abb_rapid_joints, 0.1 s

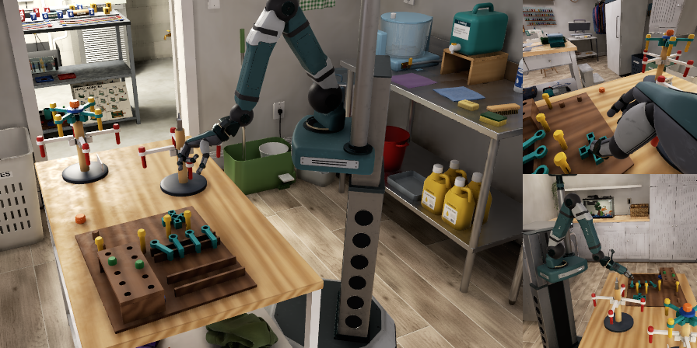R joints -30 21 143 -38 56, 455 269 185, 14 65 -74, 98 -20 1, 31, tips 16 15 124, 15 78 125, 6 43 74. Torso joints 693. Base. Camera -40 1785 978, 15 -88 -46, -98 -17 0
MoveAbsJ [-29.8,21.3,142.8,-38.3,55.7], vmax, fine, tool0;
g_MoveTo 30.8;
Set_thumb [15.6,14.9,124.4];
Set_index [14.9,78.2,125.4];
Set_middle [5.7,43.1,73.6];
Set_torso [693.1];
Set_base [0.0,0.0,0.0];

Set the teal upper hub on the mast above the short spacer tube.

MoveAbsJ [-29.9,19.4,143.0,-36.5,55.7], vmax, fine, tool0;
g_MoveTo 31.5;
Set_thumb [15.6,14.8,124.4];
Set_middle [5.7,43.1,73.7];
Set_torso [667.6];
